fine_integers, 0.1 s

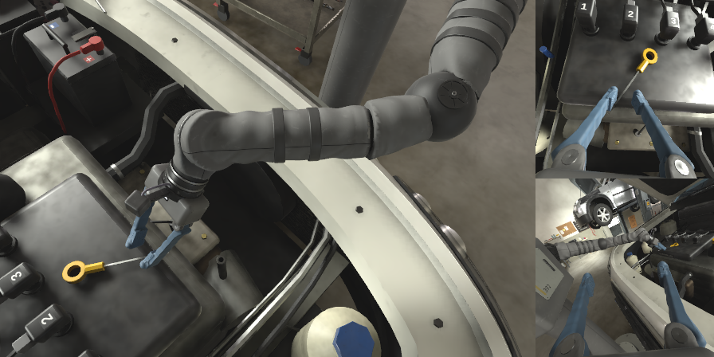R 364 -245 1139, 26 96 -12, 93 -28 -22, 124. L 795 280 861, 62 8 -78, 13 -99 0, 30. Camera 765 539 1481, -33 -37 -87, -82 56 7
36372,-24501,113866,-15807,-9445,-11808,12400,79496,28035,86084,-29206,-1902,-10220,2972

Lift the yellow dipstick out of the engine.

36371,-24517,113861,-15813,-9444,-11804,12400,78272,25003,85711,-29215,-2680,-9623,2972
